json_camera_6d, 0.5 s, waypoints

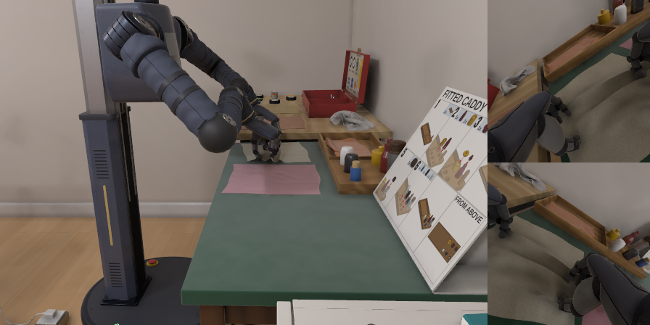R 74 -23 1387, 3 91 42, 100 0 -8, 17, tips 16 21 123, 17 63 122, 6 44 72, -10 40 63, -21 40 57. L 88 -76 1558, 2 98 17, -100 1 7, 25, tips 15 -17 124, 16 -71 124, 7 -43 73, -10 -41 64, -21 -39 58. Base. Camera 1150, -3 -96 -29
{"right": {"position": [0.074, -0.023, 1.387], "rotation": [0.068, -0.417, 0.907, 0.997, -0.003, -0.076], "gripper": 0.017, "thumb": [0.016, 0.021, 0.123], "index": [0.017, 0.063, 0.122], "middle": [0.006, 0.044, 0.072], "ring": [-0.010, 0.040, 0.063], "little": [-0.021, 0.040, 0.057]}, "left": {"position": [0.088, -0.076, 1.558], "rotation": [-0.073, 0.174, -0.982, -0.997, 0.005, 0.075], "gripper": 0.025, "thumb": [0.015, -0.017, 0.124], "index": [0.016, -0.071, 0.124], "middle": [0.007, -0.043, 0.073], "ring": [-0.010, -0.041, 0.064], "little": [-0.021, -0.039, 0.058]}, "base": [0.000, 0.000, 0.000]}

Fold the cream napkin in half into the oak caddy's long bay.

{"right": {"position": [0.076, -0.020, 1.387], "rotation": [0.069, -0.416, 0.907, 0.997, -0.003, -0.077], "gripper": 0.042, "thumb": [0.014, 0.005, 0.124], "index": [0.015, 0.082, 0.125], "middle": [0.006, 0.044, 0.075], "ring": [-0.010, 0.040, 0.067], "little": [-0.021, 0.039, 0.059]}, "left": {"position": [0.090, -0.075, 1.558], "rotation": [-0.073, 0.174, -0.982, -0.997, 0.006, 0.075], "gripper": 0.035, "thumb": [0.015, -0.011, 0.125], "index": [0.015, -0.081, 0.125], "middle": [0.007, -0.043, 0.075], "ring": [-0.010, -0.040, 0.066], "little": [-0.021, -0.039, 0.059]}, "base": [0.000, 0.000, 0.000]}
